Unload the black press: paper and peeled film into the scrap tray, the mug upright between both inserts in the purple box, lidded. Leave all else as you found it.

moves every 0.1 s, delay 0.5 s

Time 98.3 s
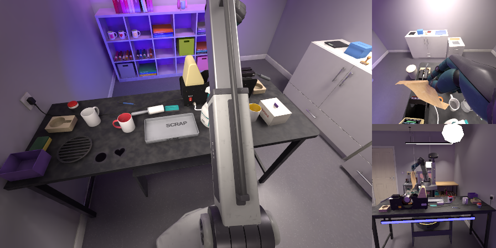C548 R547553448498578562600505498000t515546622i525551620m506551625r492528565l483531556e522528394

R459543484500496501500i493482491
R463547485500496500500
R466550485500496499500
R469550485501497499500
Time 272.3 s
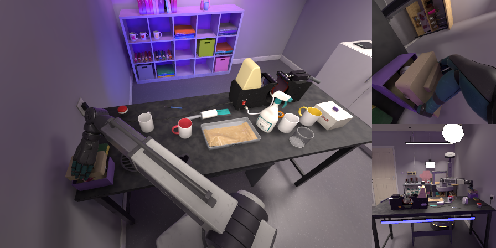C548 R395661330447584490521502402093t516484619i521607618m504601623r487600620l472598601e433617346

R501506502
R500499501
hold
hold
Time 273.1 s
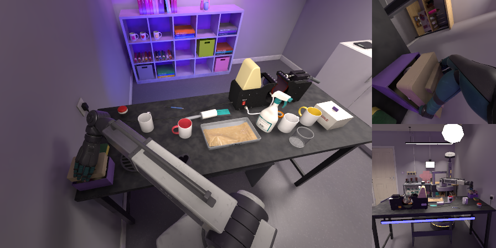C549 R390662331447584491520502402093t515484618i521606618m504601623r487600620l472598601e428617347

Rt500501500i500499500
Rt500499500i500500499m500501500r500501500
Rt499499500l500501500
Rt500499500i500500499m500502500r500502500l500501499
Rt502499499i500501499m500502500r500502500l500502499
Rt501496498i500504497m500505499r500504500l500503498
Rt497492496i500508494m500511494r500510496l500509494
Rt499491496i500509493m500512492r500512494l500513491
Rt501495497i500506495m500510493r500515491
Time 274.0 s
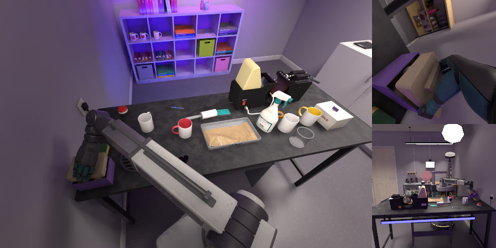C548 R395664330447584490520502402093t514482618i521609617m504602623r487600620l472598600e433619346

Rt503498499m500508495l499507494
Rt502500500i500501500l499505496
hold
hold
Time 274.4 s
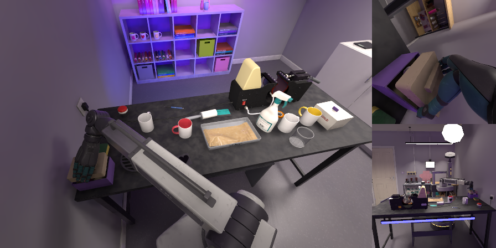C548 R395664330447584490520502402093t513476615i521614613m504610620r487608618l472604597e433619346

Rt500499500
hold
hold
hold
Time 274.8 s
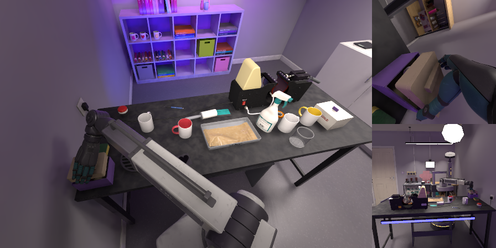C548 R395664330447584490520502402093t515475615i521619609m504620614r487620610l471614589e433619346

R503496502
R509487503
R513479504
R514474504
R514470503
R512463503
R510461503
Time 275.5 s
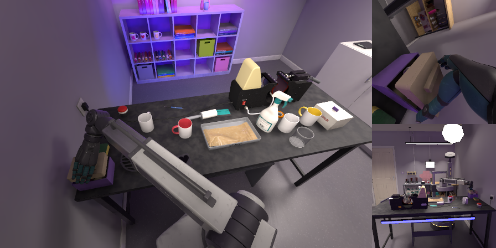C548 R396661330447584490521502402093t515474615i521619610m504620614r487621610l471615588e434617346

R508466502
R506476502
R503489502
hold
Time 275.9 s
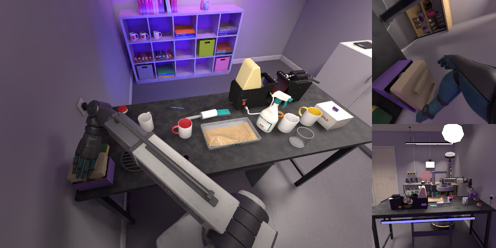C548 R402648331447584491520502402093t515474615i521619610m504620614r487621610l471615588e439606347

hold
Rt500501500i500499500
R501499501t500503502i501497503m500498501r500496502
Rt503508504i502492506m501494504r500474508l500488509
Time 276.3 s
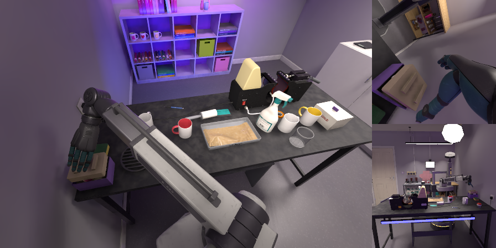C548 R404638332447584491520502402093t515474615i521619610m504620614r487621610l471615588e441597347

Rt502512506i502488508m502489507r501433498l504455516
Rt500513506i502489507m502488508r503421473l508430501
Rt497509504i501492504m501491506r503442466l509433476
Rt499505502l505460472
Rt500502500m500498501r501495491
Rr501499497l502498493
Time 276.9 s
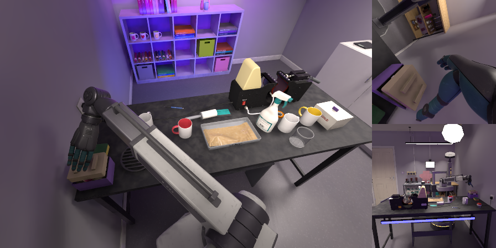C548 R404638332447584490520502402093t516479617i522614614m505616616r487605616l471609593e441597347

Rr501499497l501499495 B500498500
Rr501498494l501499495 B499490500
B497478500
Rr500499496 B496465500
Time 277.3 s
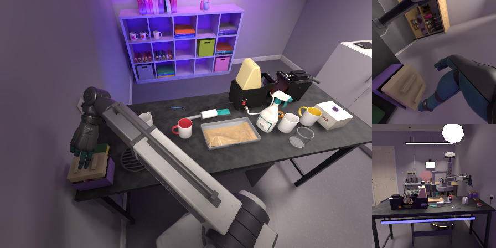C548 R404638332447584490520502402093t515490623i524604619m506606623r490534585l480534578e441597347

Rl501500500 B494454500
B493445500
B493440500
B493437500
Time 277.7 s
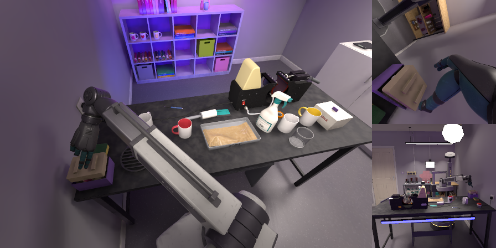C549 R402636333447585491520502402093t515490622i524604619m506605623r491532580l481533571e442595349

B493438500
B493443500
B494449500
B495459500
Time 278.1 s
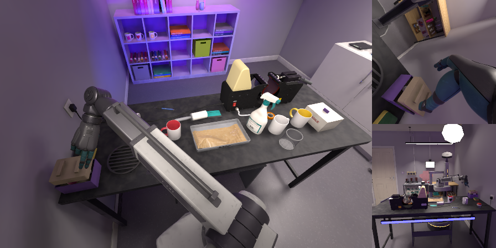C548 R406634332447584491520502402093t515490622i524604619m506605623r491532578l482532570e446594348

B496471500
B498484500
hold
hold
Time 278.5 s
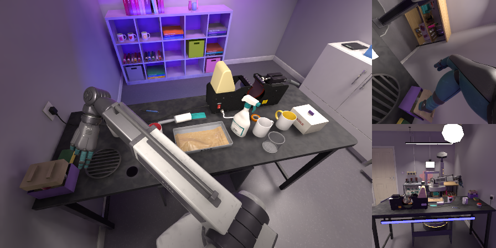C548 R408634335447584491520502402093t515490622i524604619m506605623r491532578l482532570e447594351

hold
hold
R503499503500501500500
R512497510502505499500t500504500i500497501m500496500
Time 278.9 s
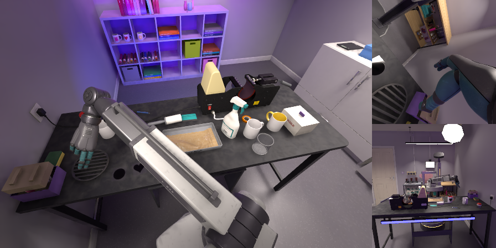C548 R403634330447584491520502402093t515490622i524604619m506605623r491532578l482532570e439594345

R522495520504510497500t500507500i500494502m500492500
R534493530505516496500t500510500i500491503m500490500
R542491537506520495500t500511500i500490503m500489500
R546490540508521494500t500511500i500489502m500489500
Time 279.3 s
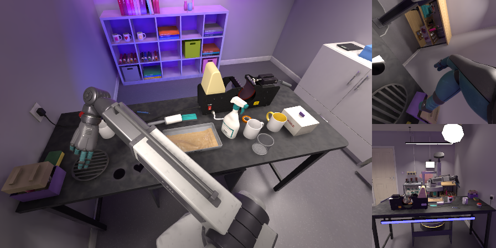C548 R403635330447584491520502402093t515490622i524604619m506605623r491532578l482532570e440594345

R547490540508522494500t500511500i500489501m500489500
R547490540508523495500t500510500i500489501m500489500
R547490540508524495500i500490500m500489500
R547490539508524495500t500506500i500489500m500489500
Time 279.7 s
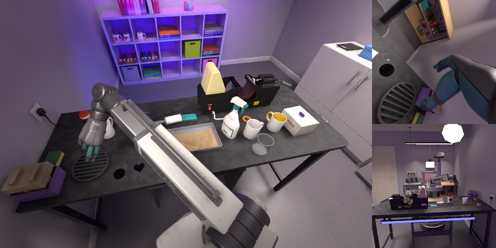C548 R414632340451587505502507400083t515499622i524596621m506597623r491532578l482532570e455590348

R548490538509524495500t499505500i500491500m500489500
R550489538509525495500t499506500i500491500m500489500
R550488537508525496500t500507500i500494500m500494500
R550489536508524497500t500508500i500493500m500495500
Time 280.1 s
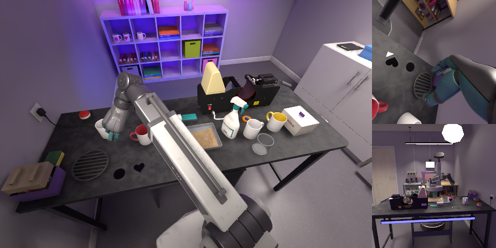C548 R434628357463588529471519406056t516512622i524582623m506583623r491532578l482532570e474584350

R550489536509525497500t500508500
R551488535509525497500t500505500
R551487533509525497500t500505500
R553488532508525497500t500504499i500498500m500497499
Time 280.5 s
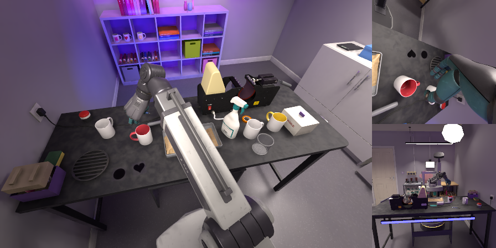C548 R455623374483585549442531425036t515518622i524571623m506569623r491532578l482532570e490579351

R553488531508525498500i500500499m501499500
R555488529509525498500t500502500
R556488527508526498500m500501500
R556489525508526499500
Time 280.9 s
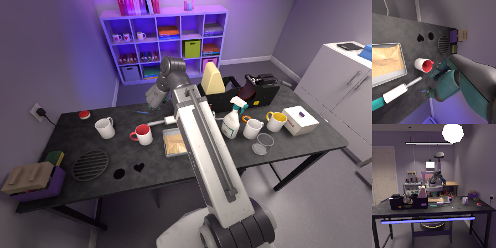C548 R478618389506579561421541454024t515526622i524565623m506566623r491532578l482532570e504575352

R557489524508526500500
R558490522507527500500
R559492521507528500500
R559494519506528501500
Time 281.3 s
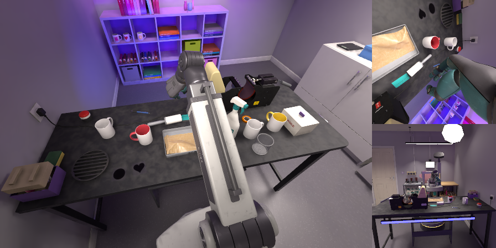C548 R502613401530572563412546490020t515530622i524565623m507565623r491532578l482532570e516573353

R560495518504528502500
R560497516503529502500
R560500515504529502500
R559504513504529503500
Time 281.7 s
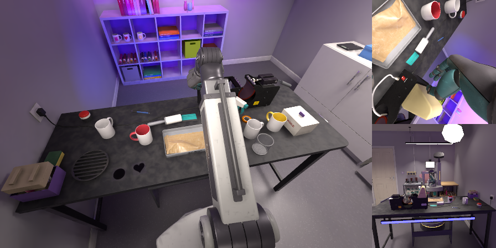C548 R527608410553566553415544529020t515530622i524565623m506565623r491532578l482532570e527572356

R557506512503528504500
R557509511503528505500
R557512510503529505500
R557514509503529505500
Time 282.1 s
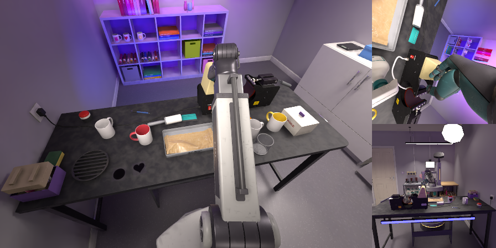C548 R553607416568566531433539564020t515530622i524565623m506565623r491532578l482532570e539571363

R557516508504528504500
R557518507504528504500
R556520507505528504500
R556521506505528504500
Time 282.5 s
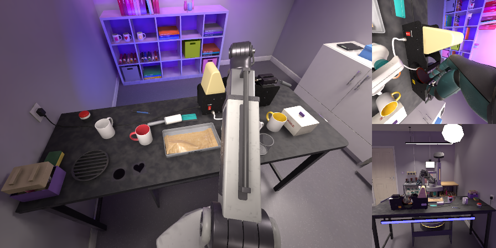C548 R578610419571571505463531587020t515530622i524565623m506565623r491532578l482532570e553573373

R556522505505528503500
R557525505506528502500
R557527505506528501500
R557528505506528501500
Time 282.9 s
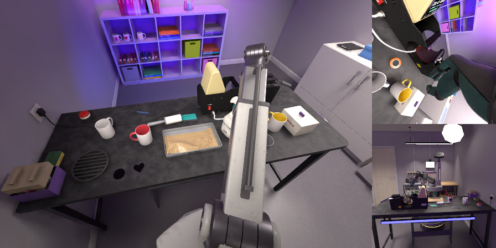C549 R601620422562576480500525597020t515530622i524565623m506565623r491532578l482532570e568581384

R557529504506528501500
R557531503506527498500
R556532503506526496500
R554533504506525495500
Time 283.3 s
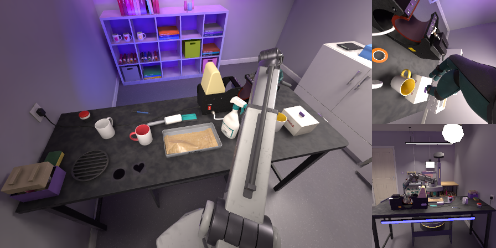C549 R625630423546581464539518590020t515530622i524565623m506565623r491532578l482532570e587589394

R551532503505523494500
R541526503504519495500
R529519503503514496500
R515510502502507497500
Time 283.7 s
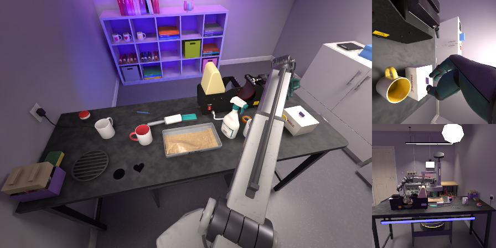C549 R649643423529585456572511569020t515530622i524565623m506565623r491532578l482532570e607600404

hold
hold
R498500501500500500500
R499502500
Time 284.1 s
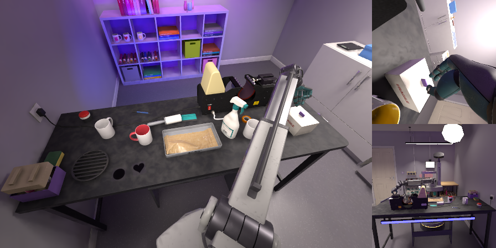C549 R668655424520586454590502543020t515530622i524565623m506565623r491532578l482532570e622611411

R502508494
R505515488
R505516488
R504515491
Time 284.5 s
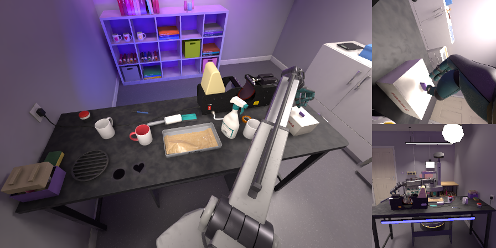C549 R671657424520586454592500540020t515530622i524565623m506565623r491532578l482532570e623612412

R503514492
R503513493
R501507496
hold
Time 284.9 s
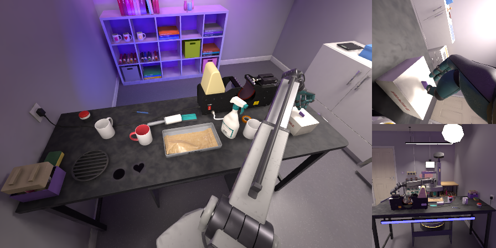C549 R672661421520586454592500540020t515530622i524565623m506565623r491532578l482532570e624617408

hold
R499501501
Rt500503500i500496500m500498500
R499500501t500506500i500493499m500495500
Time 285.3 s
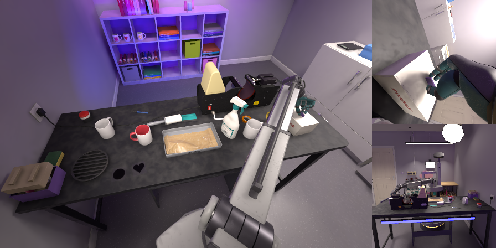C549 R674667417520587454592500540019t515530622i523564623m506565623r491532578l482532570e625621405

R498499500
Rt500505500i500495499m500495500
Rt500505500i500496499m500495500
Rt500505500i500496499m500495500
Rt500505500i500499500m500495500
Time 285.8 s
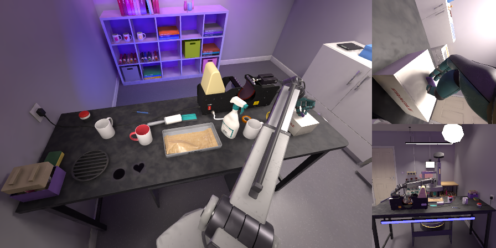C549 R674667417520587454592500540015t515533622i523562623m506563623r491532578l482532570e625621405

Rt500500499i500501500m500495500
Rt500506498i500498500m500498499
Rt501512494i499494498m500496497r500499496l501499497
Rt502519491i498492497m499493495l501499496
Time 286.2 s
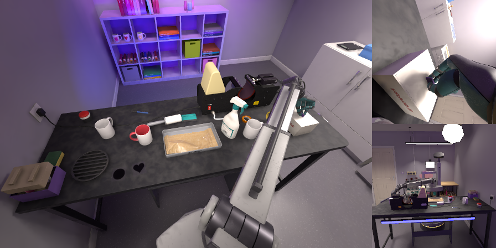C549 R674667417520587454592500540004t515538623i524557622m506557623r491532578l482532570e625621405

Ri498492497m499492495r500499496l502499496
Rr500499496l502500496
Rt502516493r500499496l502500496
Ri499492498r500499496l501499496
